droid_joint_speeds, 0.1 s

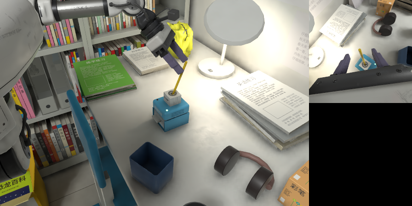R joints -43 107 84 105 -128 -55 -148, 714 -239 235, 1 -65 -76, -100 -4 1, 65. Torso joints 549. Camera 53 -363 614, 75 24 -62, 29 -96 -2

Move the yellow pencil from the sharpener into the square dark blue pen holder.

[0.10, -0.04, 0.18, 0.04, 0.11, 0.19, -0.04, 0.63, 0.001]
